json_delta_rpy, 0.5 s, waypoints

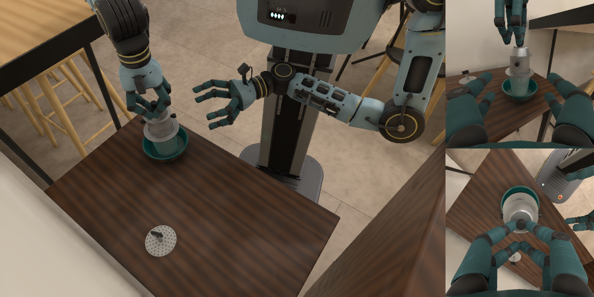R 375 -264 183, 0 0 -100, -52 85 0, 10, tips 19 -11 131, 19 15 131, -19 6 128, -19 -6 128. L 272 -182 117, 68 -73 -7, -73 -69 1, 86, tips 19 51 131, 19 -51 131, -19 -51 131, -19 52 131. Base. Camera 748 77 654, -54 -25 -80, -36 93 -5

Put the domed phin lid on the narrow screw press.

{"right": {"position": {"x": 0.5, "y": -0.1, "z": -1.4}, "rotation": {"roll": 0.0, "pitch": -0.1, "yaw": 0.0}, "grip": 0.17, "thumb": {"thumb_x": 0.0, "thumb_y": -6.8, "thumb_z": 0.0}, "index": {"index_x": 0.0, "index_y": 5.9, "index_z": 0.1}, "middle": {"middle_x": 0.0, "middle_y": 6.3, "middle_z": 0.6}, "ring": {"ring_x": 0.0, "ring_y": -6.2, "ring_z": 0.6}}, "left": {"position": {"x": -0.2, "y": -0.2, "z": 0.0}, "grip": 0.78, "thumb": {"thumb_x": 0.0, "thumb_y": 0.1, "thumb_z": 0.0}, "index": {"index_x": 0.0, "index_y": -0.2, "index_z": 0.0}, "middle": {"middle_x": 0.0, "middle_y": 0.2, "middle_z": 0.0}, "ring": {"ring_x": 0.0, "ring_y": -0.3, "ring_z": 0.0}}, "base": {"forward": 0.0, "left": 0.1, "turn_left": 0.0}}
